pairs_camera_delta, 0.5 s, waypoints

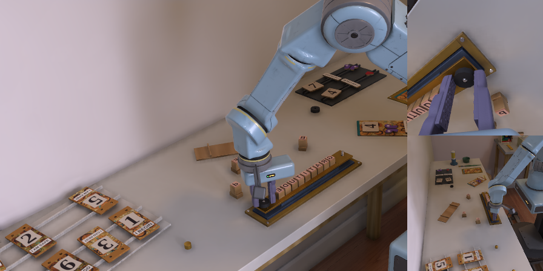R 115 136 1235, 11 86 50, -97 21 -14, 24. Camera 788, -11 -86 -50

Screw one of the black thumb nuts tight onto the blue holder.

position x=+0 y=-1 z=+6 rotation rx=+2.3 ry=+17.2 rz=+10.0 grip=-24
